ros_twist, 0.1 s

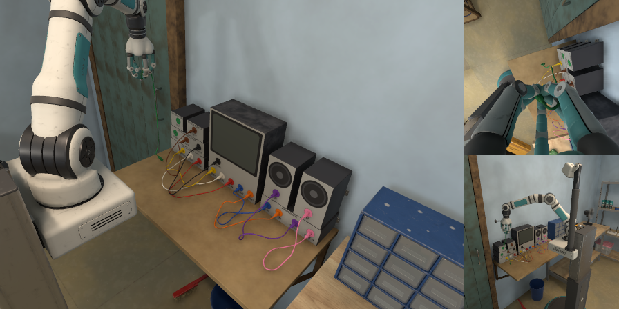R 537 426 436, 8 7 -99, 34 -94 -4, 5, tips 0 -11 145, 8 -3 144, 4 7 144, -7 10 146, -20 -7 146. Base. Camera -96 -623 853, 63 55 -55, 69 -72 7

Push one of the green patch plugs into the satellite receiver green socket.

twist: {linear: {x: 0.000, y: 0.000, z: 0.000}, angular: {x: 0.00, y: 0.00, z: 0.00}}
gripper: {position: 0.000}
thumb: {thumb_x: 0.000, thumb_y: 0.000, thumb_z: 0.000}
index: {index_x: 0.000, index_y: 0.000, index_z: 0.000}
middle: {middle_x: 0.000, middle_y: 0.000, middle_z: 0.000}
ring: {ring_x: 0.000, ring_y: 0.000, ring_z: 0.000}
little: {little_x: 0.000, little_y: 0.000, little_z: 0.000}
cmd_vel: {linear: {x: 0.000, y: 0.000}, angular: {z: 0.00}}
